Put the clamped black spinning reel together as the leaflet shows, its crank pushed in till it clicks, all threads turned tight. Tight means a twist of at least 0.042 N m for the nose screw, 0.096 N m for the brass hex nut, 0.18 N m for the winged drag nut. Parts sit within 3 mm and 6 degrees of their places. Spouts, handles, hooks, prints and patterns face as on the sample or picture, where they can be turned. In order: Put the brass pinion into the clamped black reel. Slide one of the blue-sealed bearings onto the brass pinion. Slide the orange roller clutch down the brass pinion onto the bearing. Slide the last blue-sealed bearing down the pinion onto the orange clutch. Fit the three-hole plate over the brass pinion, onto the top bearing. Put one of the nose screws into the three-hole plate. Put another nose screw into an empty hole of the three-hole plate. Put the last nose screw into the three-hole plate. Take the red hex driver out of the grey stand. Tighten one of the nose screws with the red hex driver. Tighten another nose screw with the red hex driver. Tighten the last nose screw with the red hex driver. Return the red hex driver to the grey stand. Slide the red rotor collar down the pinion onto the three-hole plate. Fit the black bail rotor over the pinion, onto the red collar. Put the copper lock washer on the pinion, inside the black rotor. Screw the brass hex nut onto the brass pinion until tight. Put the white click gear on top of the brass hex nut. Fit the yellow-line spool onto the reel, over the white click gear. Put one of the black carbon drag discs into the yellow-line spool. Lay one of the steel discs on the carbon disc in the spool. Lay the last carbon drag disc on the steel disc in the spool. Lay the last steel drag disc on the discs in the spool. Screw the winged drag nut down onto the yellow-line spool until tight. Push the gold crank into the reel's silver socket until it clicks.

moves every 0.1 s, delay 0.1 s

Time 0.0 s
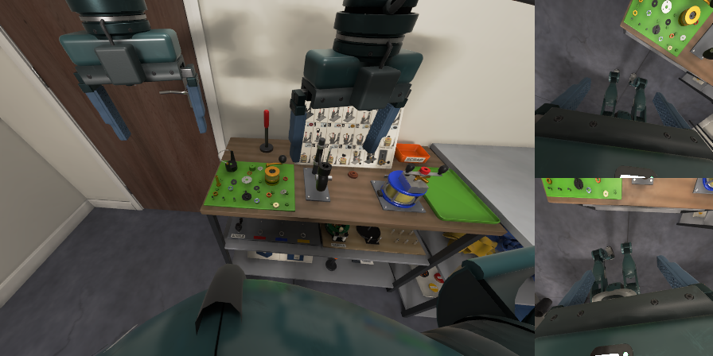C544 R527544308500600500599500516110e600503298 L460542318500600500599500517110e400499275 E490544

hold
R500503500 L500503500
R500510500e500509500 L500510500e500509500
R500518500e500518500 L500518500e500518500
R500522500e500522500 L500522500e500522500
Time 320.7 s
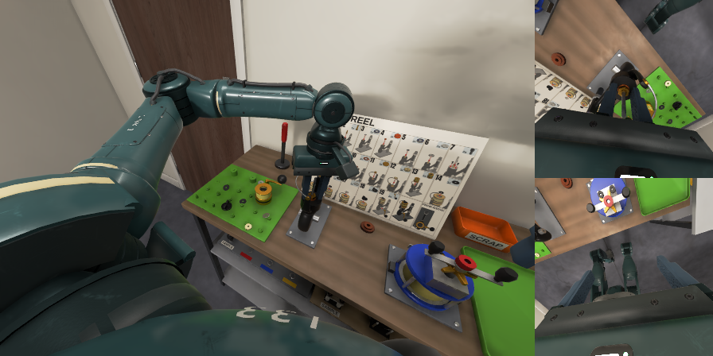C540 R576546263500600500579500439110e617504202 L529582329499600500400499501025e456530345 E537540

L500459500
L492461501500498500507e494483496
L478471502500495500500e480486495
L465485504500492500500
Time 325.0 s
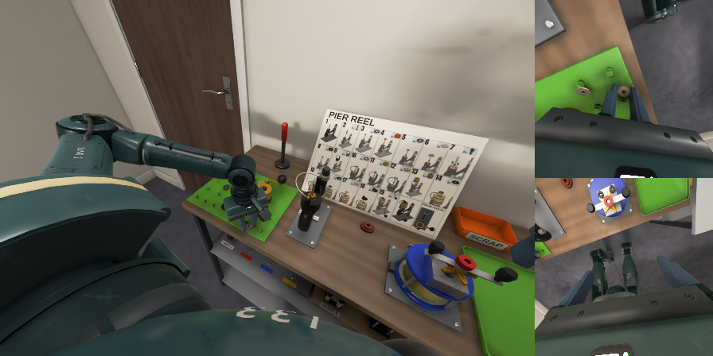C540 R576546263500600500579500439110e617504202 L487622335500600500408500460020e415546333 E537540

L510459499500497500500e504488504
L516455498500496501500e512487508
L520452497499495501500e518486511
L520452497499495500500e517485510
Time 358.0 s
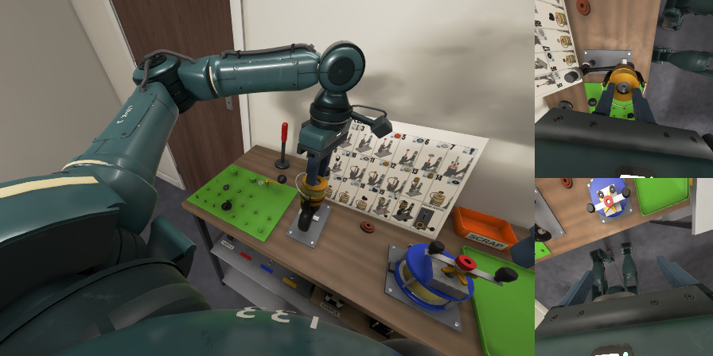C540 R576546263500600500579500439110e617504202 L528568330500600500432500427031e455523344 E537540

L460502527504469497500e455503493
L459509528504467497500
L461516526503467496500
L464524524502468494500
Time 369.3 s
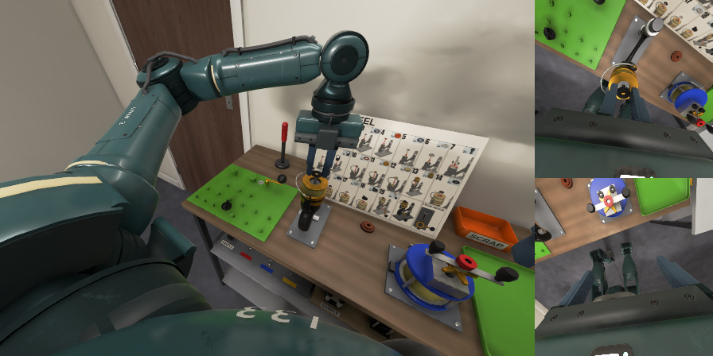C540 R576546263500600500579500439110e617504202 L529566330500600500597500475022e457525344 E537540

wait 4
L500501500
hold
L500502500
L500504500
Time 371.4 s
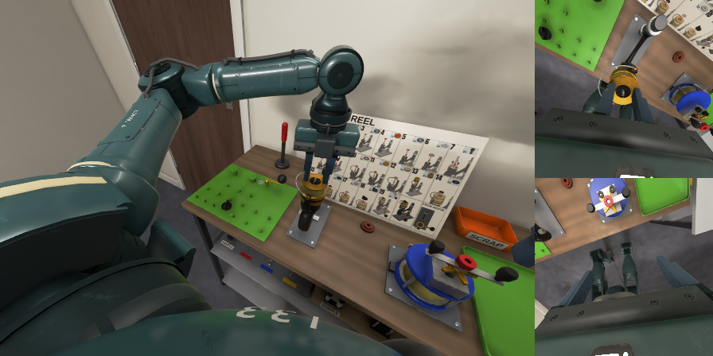C540 R576546263500600500579500439110e617504202 L529571330500600500597500475031e456527345 E537540

L498495502500501501500
L496485505500502501500
L491482515500509500503
L482491530500518500500
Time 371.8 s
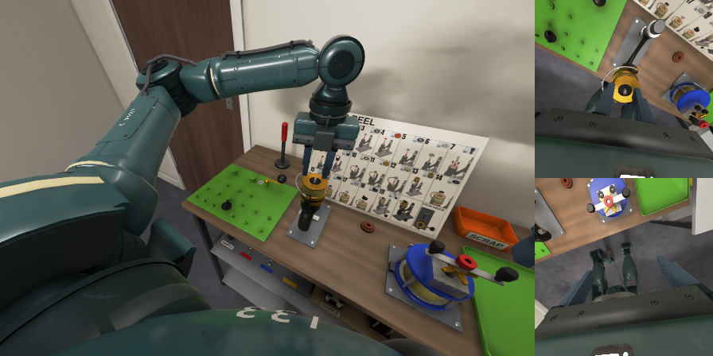C540 R576546263500600500579500439110e617504202 L528566332499600500596501472032e456526344 E537540

L476502541500524500500
L474512542500526500500e472509498
L477520538500526500500
L479527535501526500500
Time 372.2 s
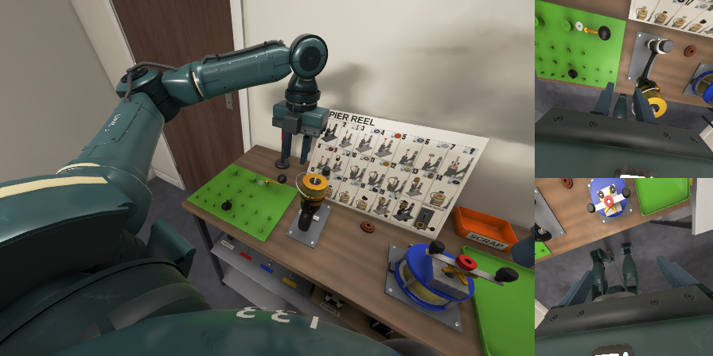C540 R576546263500600500579500439110e617504202 L518569349500600500580500440034e446529344 E537540

L481534533501526500500
L481535532500526500500
L482534531500525500500
L482535530501525500500
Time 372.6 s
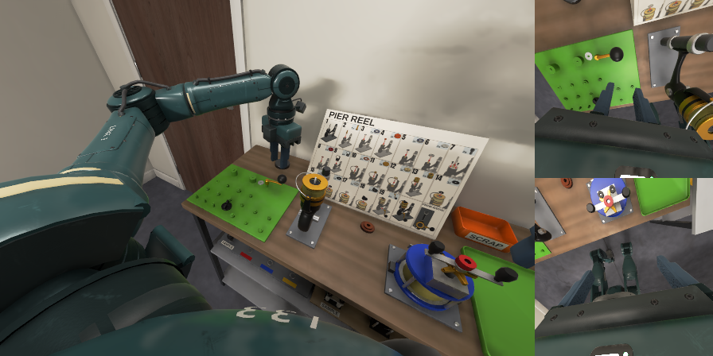C540 R576546263500600500579500439110e617504202 L509583364500600499551500414034e438536343 E537540

L481535530501525500500
L481534531500526500500
L482534531500526500500
L482534530501525500500e500508500
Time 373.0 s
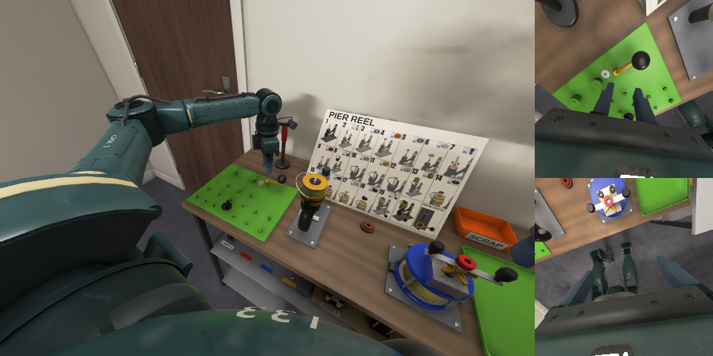C540 R576546263500600500579500439110e617504202 L501599378500600499515499401034e435542342 E537540

L485531524501520500500
L491525515501512500500
L496517507500506500500
L499507502
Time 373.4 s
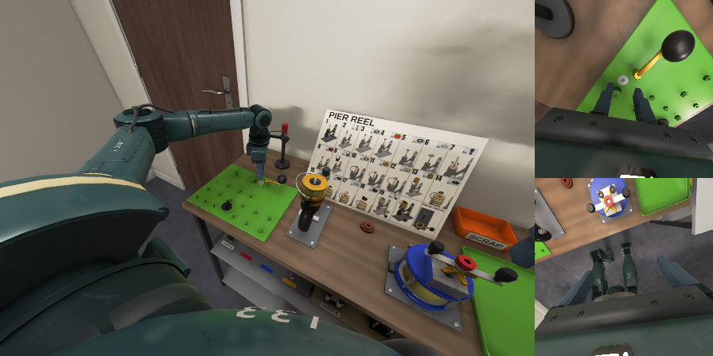C540 R576546263500600500579500439110e617504202 L496612387500600500490500401034e436546342 E537540

hold
hold
hold
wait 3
L500509500
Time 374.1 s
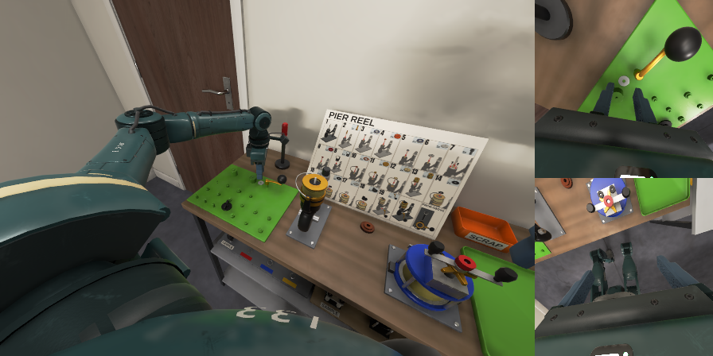C540 R576546263500600500579500439110e617504202 L496613387500600500489500401034e436547343 E537540

L501518500
L501521500
L500519500
L500514500
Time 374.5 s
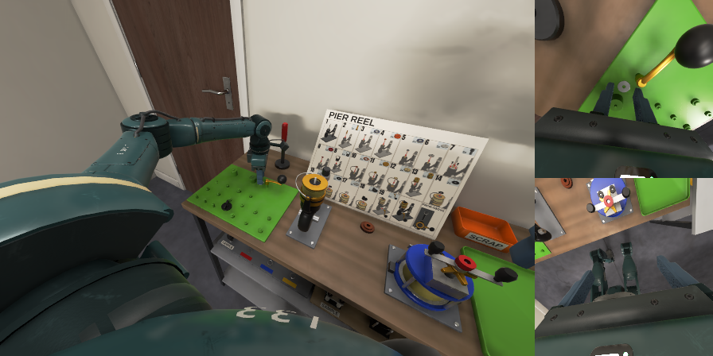C540 R576546263500600500579500439110e617504202 L496620387500600499489499401034e437549343 E537540

L500508500
L500504500
hold
hold
L500502500500501500484
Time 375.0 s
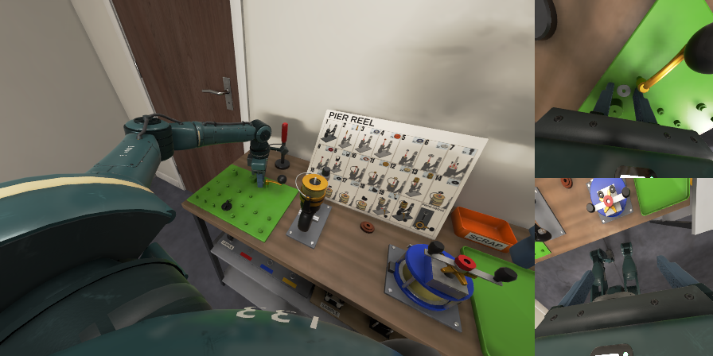C540 R576546263500600500579500439110e617504202 L496623387500600500489500401034e438551343 E537540

hold
hold
hold
hold
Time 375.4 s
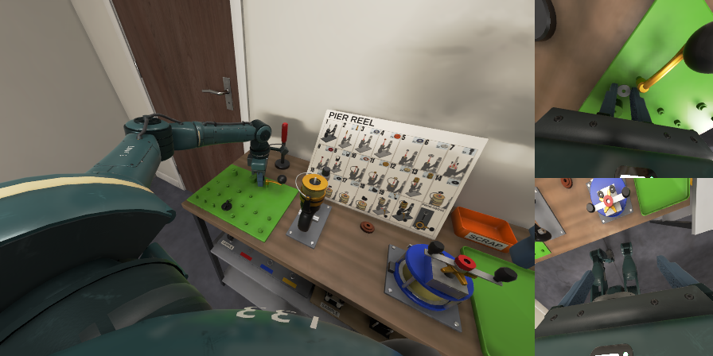C540 R576546263500600500579500439110e617504202 L496623387500600500488500401022e438551343 E537540

hold
L499489500
L500474500
L501460499e495482500
L502454495
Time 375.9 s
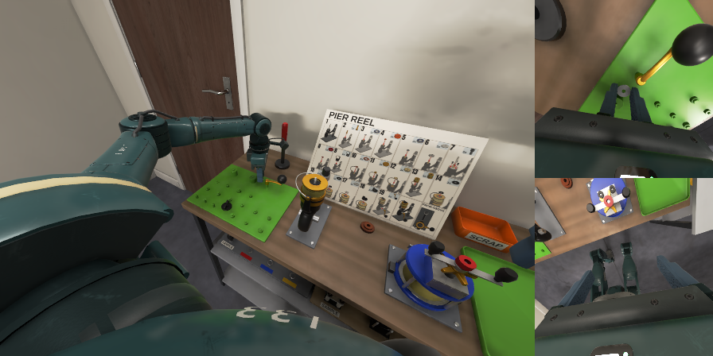C540 R576546263500600500579500439110e617504202 L496615387500600500488500401022e436549342 E537540

L508455486500500500500
L513460477
L517464471
L519466468
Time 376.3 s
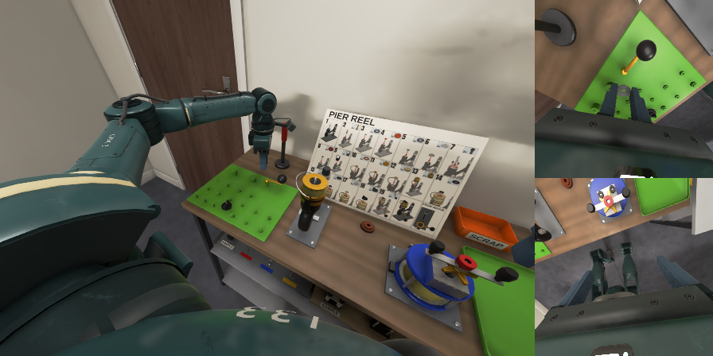C540 R576546263500600500579500439110e617504202 L500596379500600501488501401022e434541342 E537540

L520467468
L520468468
L520468467
L519467467e512484502
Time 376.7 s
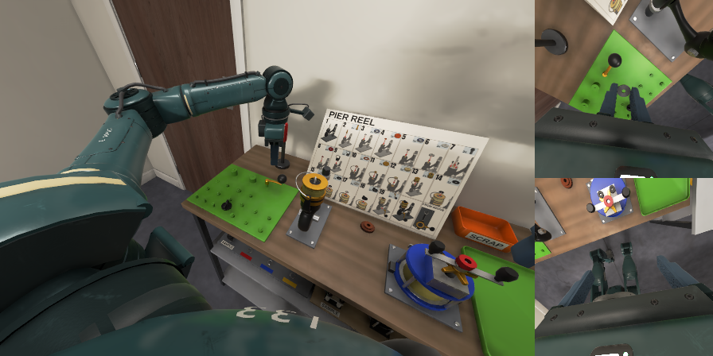C540 R576546263500600500579500439110e617504202 L509581365500600501488501401022e437537343 E537540

L519467467
L520470467
L522475464
L524480461
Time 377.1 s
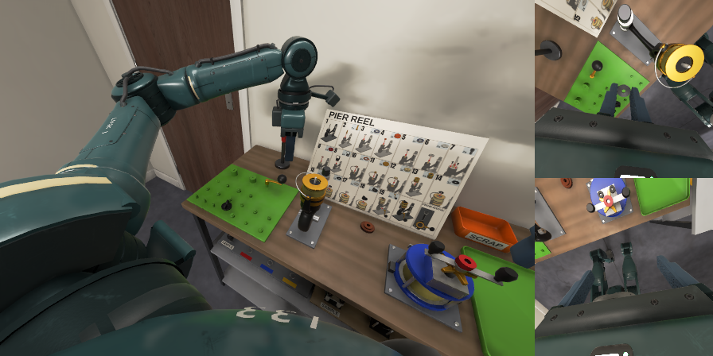C540 R576546263500600500579500439110e617504202 L517567350500600500488500401022e443530344 E537540

L524490459
L524497460e524491501
L518505471e518494500
L510510483
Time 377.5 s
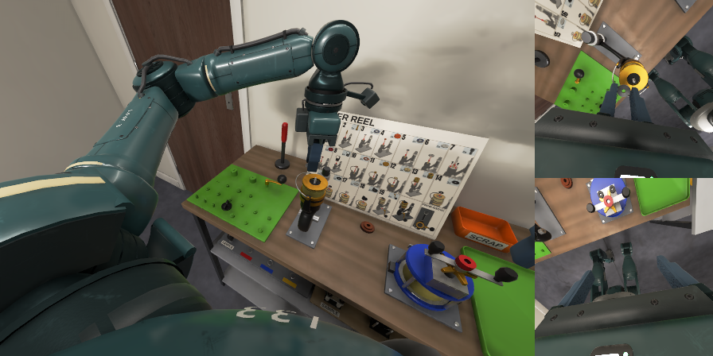C540 R576546263500600500579500439110e617504202 L527564333500600501488501401022e454526344 E537540

L504508493
hold
hold
hold
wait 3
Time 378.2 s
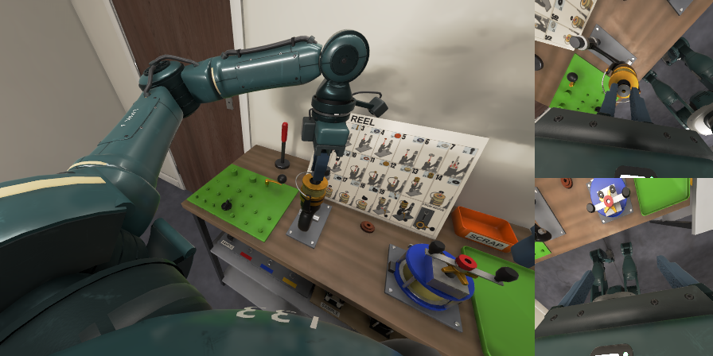C540 R576546263500600500579500439110e617504202 L529566330500600500488500401022e457526344 E537540

L500501500
L500501500499501500500
L500502500
L500504500
L500505500
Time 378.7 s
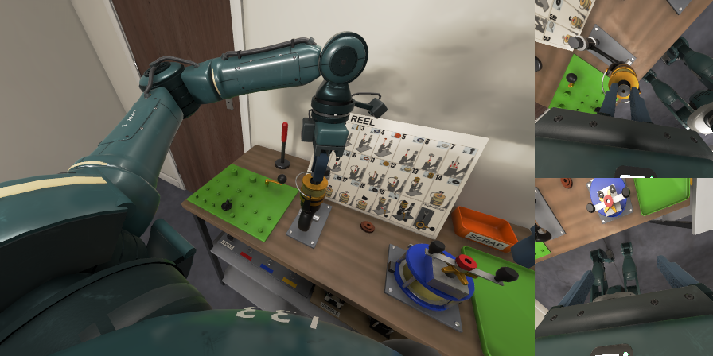C540 R576546263500600500579500439110e617504202 L529567330500600499487499401022e457526345 E537540

L500505500
L500505500
L500506500
L500506500
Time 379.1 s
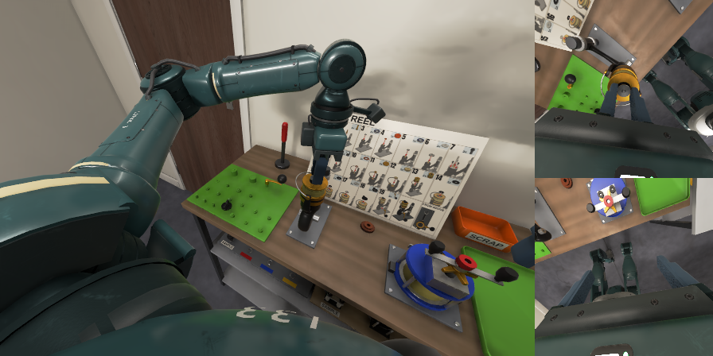C540 R576546263500600500579500439110e617504202 L529569330500600499487499401022e457527345 E537540

L500505500
L500503500
hold
hold
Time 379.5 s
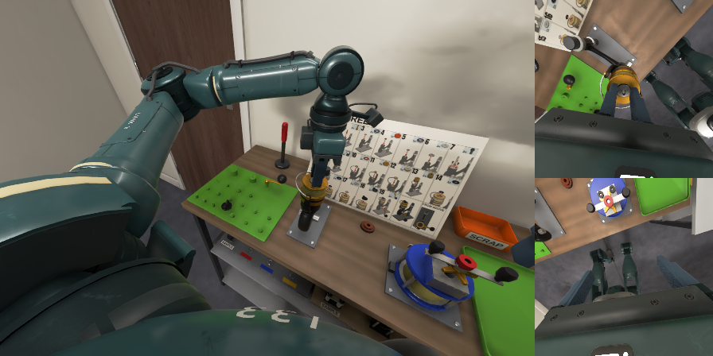C540 R576546263500600500579500439110e617504202 L529571330500600499487499401022e456528345 E537540

L500501500500500500510
L500501500500500500509
hold
hold
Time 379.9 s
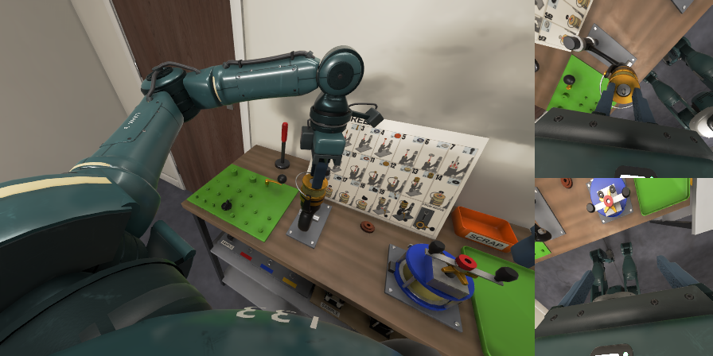C540 R576546263500600500579500439110e617504202 L529571330500600500487500401031e456528345 E537540

L498495501
L495485502500499500500
L484482506500496500515
L467491513500491500500
L457501518500488500500
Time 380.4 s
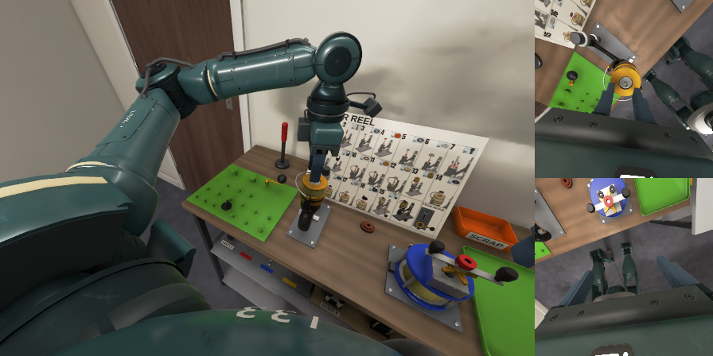C540 R576546263500600500579500439110e617504202 L526566331500600500490500401035e453527345 E537540

L455510518500488500500e454507491
L458518517500488501500
L461525516500488501500
L464531515500489500500
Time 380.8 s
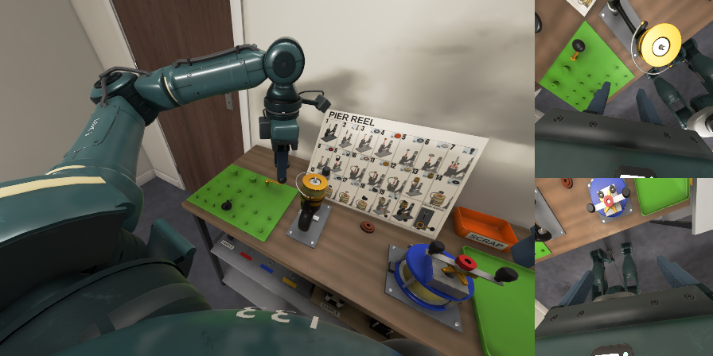C540 R576546263500600500579500439110e617504202 L507570339500600500508500400046e433531341 E537540

L465532514500489500500
L465532514500488501500
L466532514500488500500
L466532514500489500500
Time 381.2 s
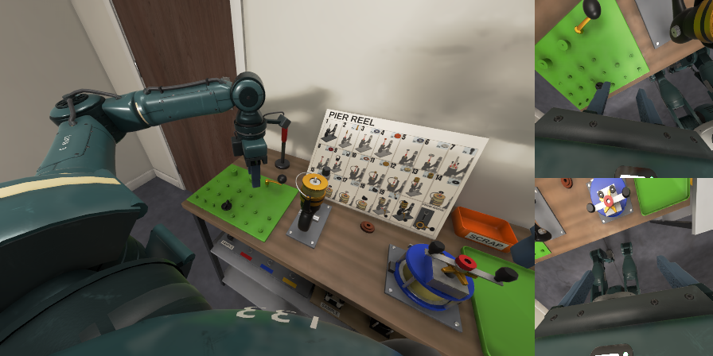C540 R576546263500600500579500439110e617504202 L491584345500600499526500403046e417538334 E537540

L465532514500489500500
L466532514501488500500
L466532514501488500500
L473528511500491500500
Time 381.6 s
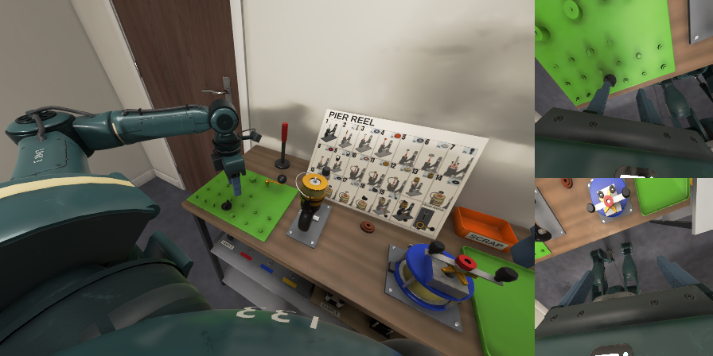C540 R576546263500600500579500439110e617504202 L476598352500600500543500410046e405542325 E537540

L483524507500495500500
L492516504
L498507501500499501500
hold
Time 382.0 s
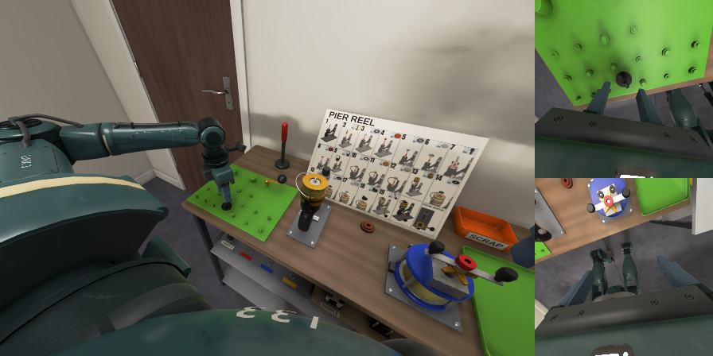C540 R576546263500600500579500439110e617504202 L467609355500600500551500414046e401543321 E537540

hold
hold
hold
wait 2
L500511499
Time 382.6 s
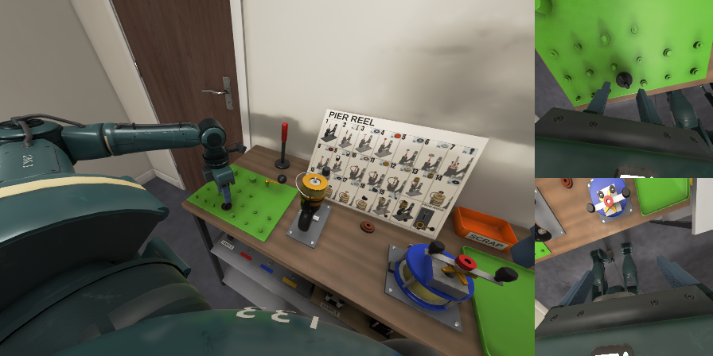C540 R576546263500600500579500439110e617504202 L467609355500600500551500414046e402543321 E537540

L500521499500500499500
L501525500
L500523500
L500517500
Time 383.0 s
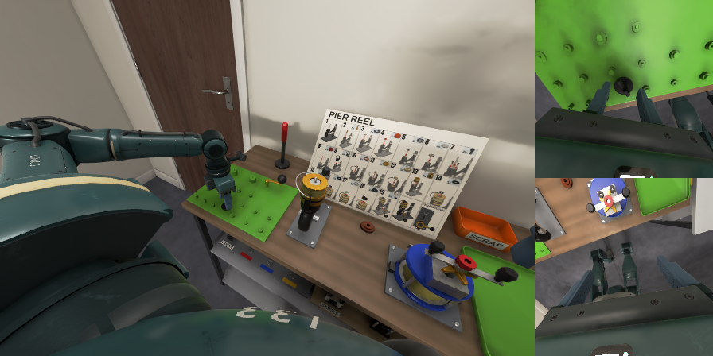C540 R576546263500600500579500439110e617504202 L468618355500600500551500414046e402543322 E537540

L500511500
L500505500
hold
hold
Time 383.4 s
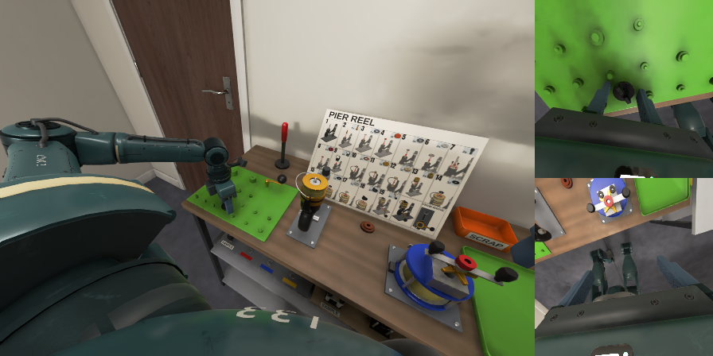C540 R576546263500600500579500439110e617504202 L467622355500600500551500414046e403544323 E537540

L500500500500500500460
L500500500500500500460
L500500500500500500460
hold
hold
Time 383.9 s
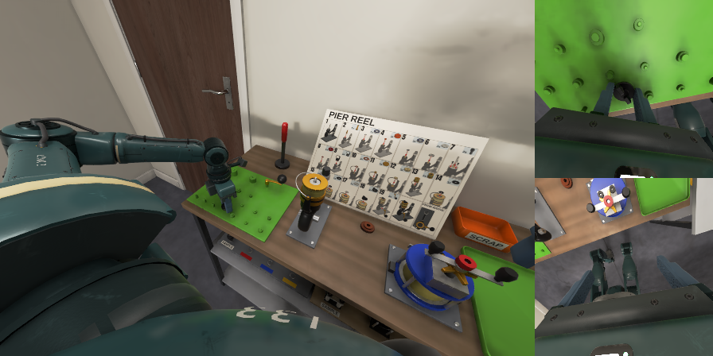C540 R576546263500600500579500439110e617504202 L467622355500600500551500414034e403544323 E537540

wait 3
L502486499500498500500
L506471497500494500500
L517463493500483500500
L528460489500472500500
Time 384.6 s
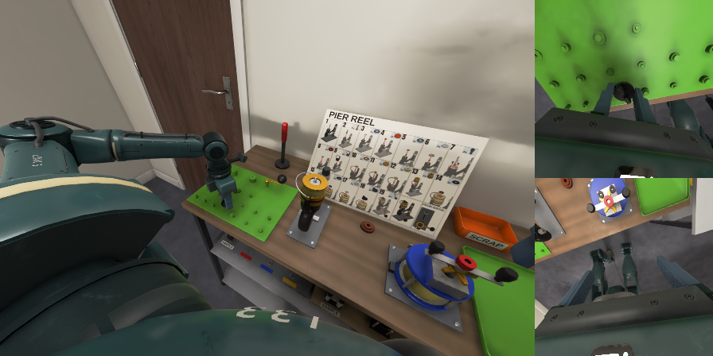C540 R576546263500600500579500439110e617504202 L469615354501600500555500416034e403544322 E537540

L533459487499468500500e517494517
Re500498500 L533459486499466500500e521491519
L533461486500466500500
L533460487500466500500
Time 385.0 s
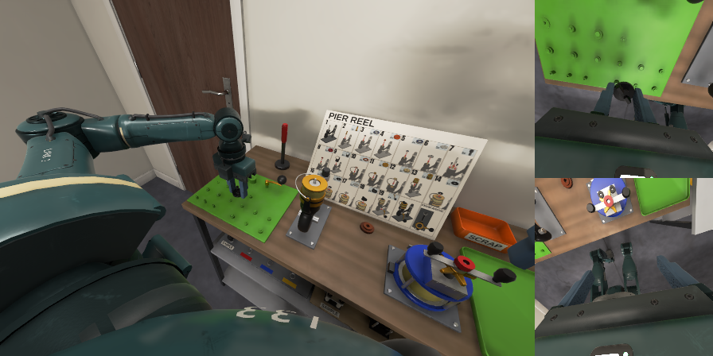C540 R576547263500600500579500439110e617504202 L482598349500600500586500450034e409542328 E537540

L533460487499466500500
L533460487499466500500e532484518
L533460486500466500500e534480516
L533461486500466500500e536480514
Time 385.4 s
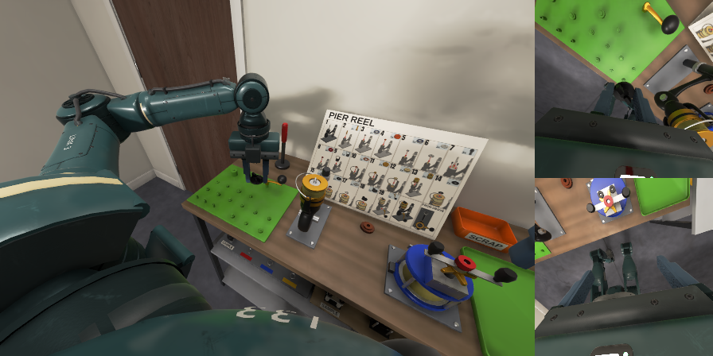C540 R576546263500600500579500439110e617504202 L497580343500600500600500499034e423536337 E537540

L537465485500465500500e538478512
L541472483500465500500
L545484482500465500500
L547494482500466499500
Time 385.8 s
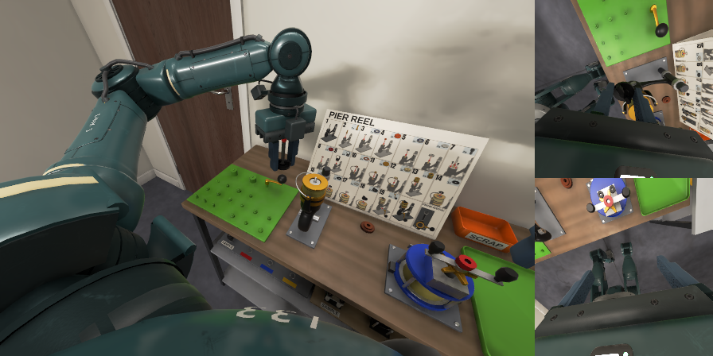C540 R576546263500600500579500439110e617504202 L513564336499600500587501549034e440526342 E537540

L535504486500475499500
L521510491500485499500
L510508496500493499500
L503503500
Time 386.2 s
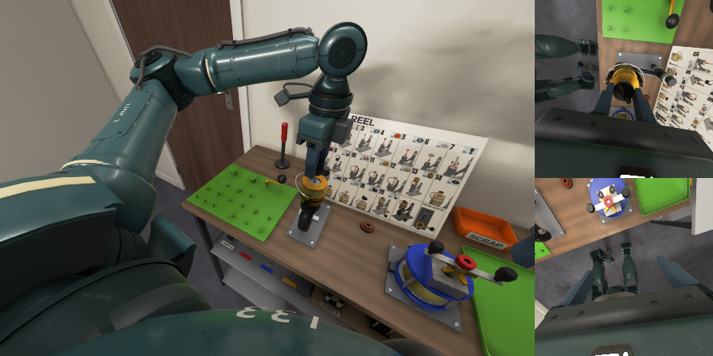C540 R576546263500600500579500439110e617504202 L528565330499600500562500578034e456523344 E537540

hold
hold
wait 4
L500501500
L500502500499500500500
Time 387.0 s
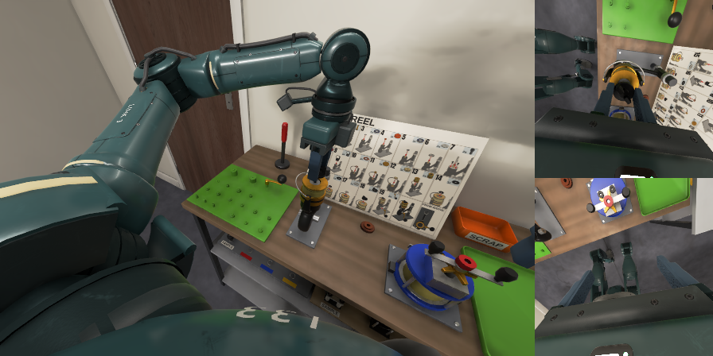C540 R576546263500600500579500439110e617504202 L529565330500600500561500579034e456523344 E537540

L499504500
L499505500
L500505500
L500504500
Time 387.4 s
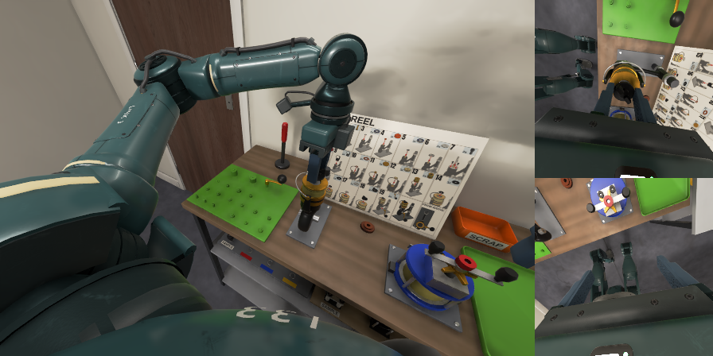C540 R576546263500600500579500439110e617504202 L529567330500600499561501579034e456524344 E537540

L500505500
L500505500
L500505500
L500503499
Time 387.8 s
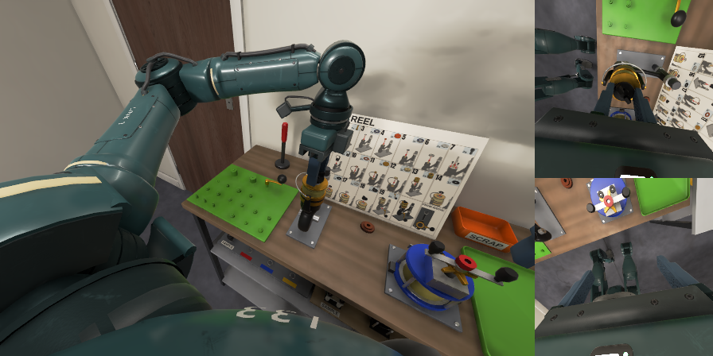C540 R576546263500600500579500439110e617504202 L529569330500600499561501579034e456525344 E537540

hold
L501501499
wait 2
L501501499500523500500e500500500
L501501499500545500500
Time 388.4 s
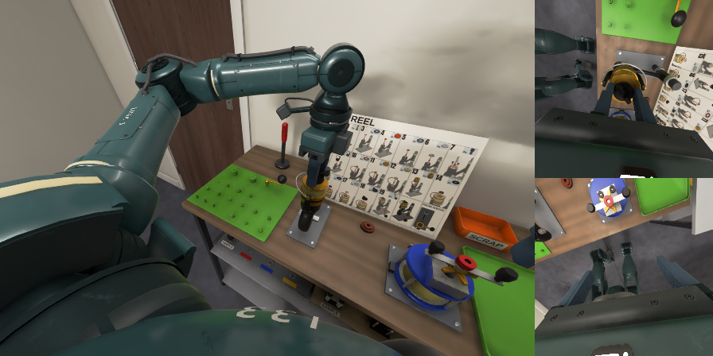C540 R576546263500600500579500439110e617504202 L529570330499600500561501579034e456525344 E537540

L501501499500552500500
L501501499500553500500
L501501499500554500500e501504501
L501501499500554500500
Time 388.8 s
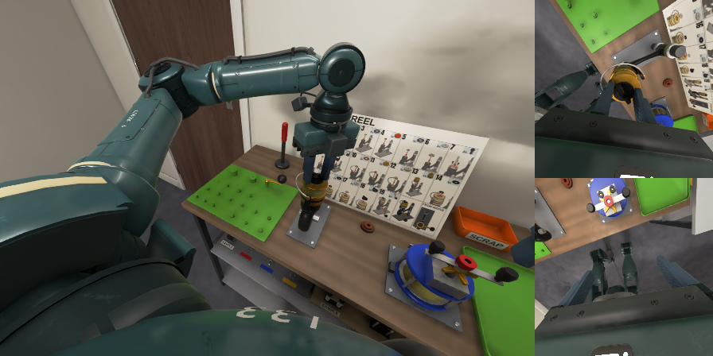C540 R576546263500600500579500439110e617504202 L529570330499600500598501519034e456527345 E537540

L501501499500554500500
L501501499500554500500
L501501499500554500500
L501501499500554500500e500504501
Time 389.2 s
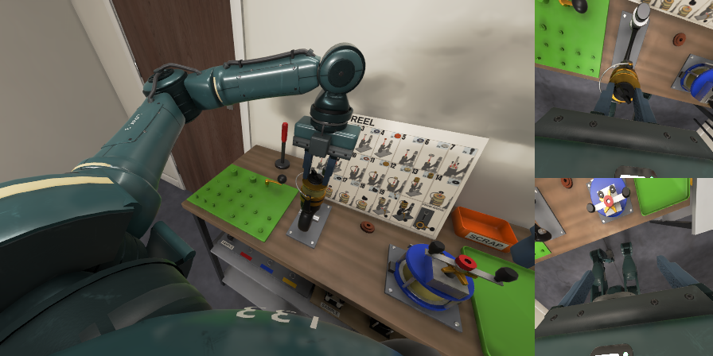C540 R576546263500600500579500439110e617504202 L529570330499600500581500442034e457530345 E537540

L501501499500554500500
L501501499500554500500
L501501499500553500500
L501501499500553500500e501502500
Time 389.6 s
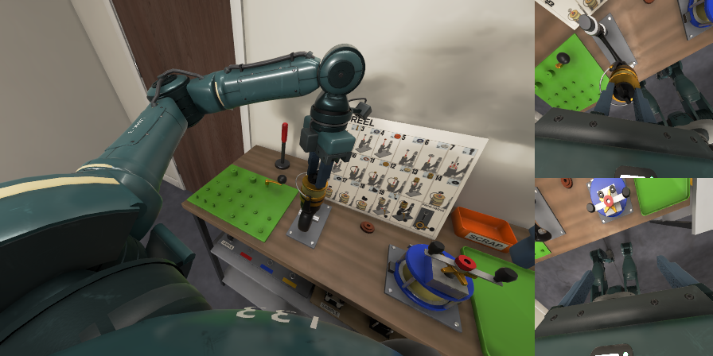C540 R576546263500600500579500439110e617504202 L529570330500600500513500401034e458532345 E537540

L501501499500553500500
L500501499500553500500
L500501499500553500500e498498500
L500501499500554500500e498492499
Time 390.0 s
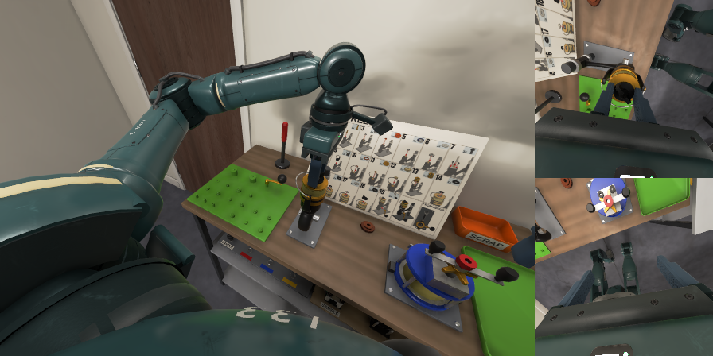C540 R576546263500600500579500439110e617504202 L529570330500600500438500421034e458533346 E537540

L500501499500554500500
L500501499499553500500
L500501499499553500500
L500501499500554500500e502502500
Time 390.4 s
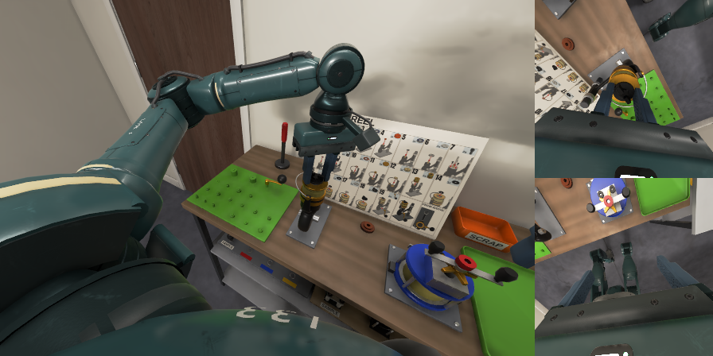C540 R576546263500600500579500439110e617504202 L529570329500600500400500490034e458533346 E537540

L500501499500553500500e498497500
L500501499500553500500e499493499
L500501499500553500500
L500501499500553500500
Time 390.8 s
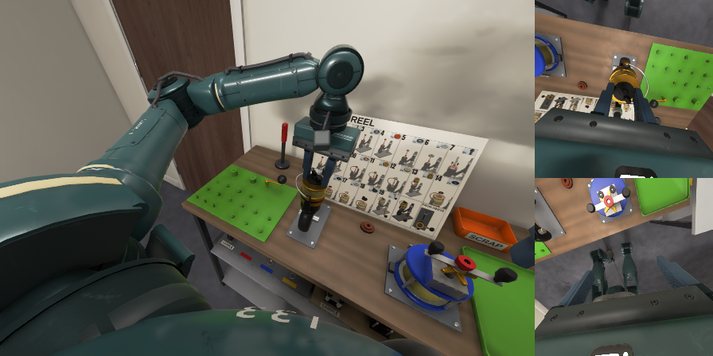C540 R576546263500600500579500439110e617504202 L529570329500600500425500566034e457532345 E537540

L500501499500553500500e500505501
L500501499500549500511
L500501499500531500500
L500501499500511500500
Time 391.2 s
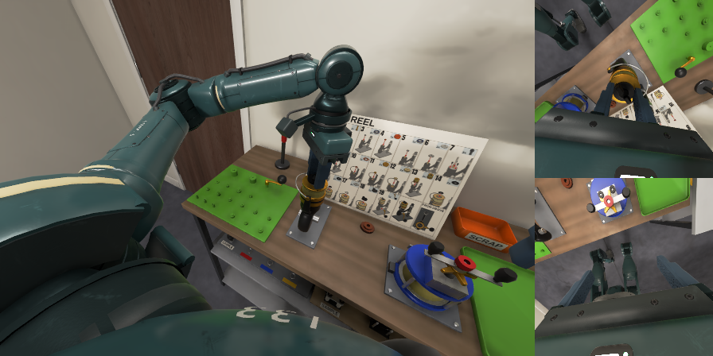C540 R576546263500600500579500439110e617504202 L529570330500600500493500600034e458534346 E537540

hold
L500500500500496500500
L501500500500476500500
L501500500500456500500e499493499
